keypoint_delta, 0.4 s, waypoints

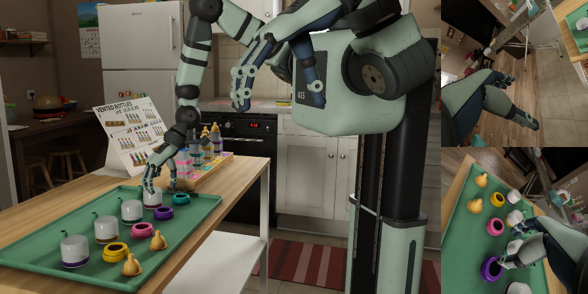R -160 333 976, 1 100 0, -81 1 -59, 50, tips 12 8 105, 19 70 105, 6 70 105, -9 34 56. L 68 48 445, 0 100 0, 96 0 27, 81, tips 13 10 103, 18 -89 104, 3 -90 105, -11 -90 102. Base. Camera 442, 0 23 97, 100 1 0

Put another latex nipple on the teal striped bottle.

R509542368489500517508500484t500500500i500500500m500500500r500500500 L500500500500500500500499500 B500500500
